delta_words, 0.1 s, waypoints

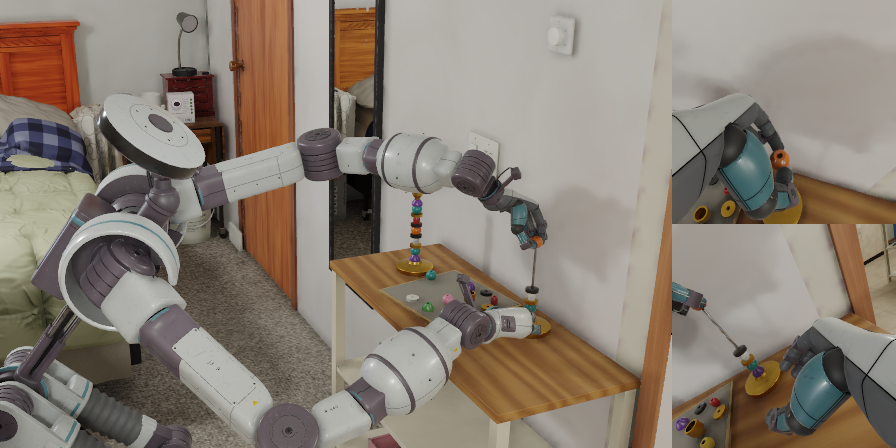R 392 887 1772, 5 50 86, 100 1 -6, 59, tips 22 19 153, 30 98 155, 6 98 154. L 484 747 1895, 38 86 -33, -58 -6 -81, 12, tips 25 -34 134, 26 -79 135, 9 -55 84. Base. Camera 1787, 0 34 94, 100 0 0

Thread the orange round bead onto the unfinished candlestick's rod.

R near 1 tipaway 0 close 1t500500500i500500500m500501500 L down 30 near 1 close 3t500498499i500503499m500500499 B500500500
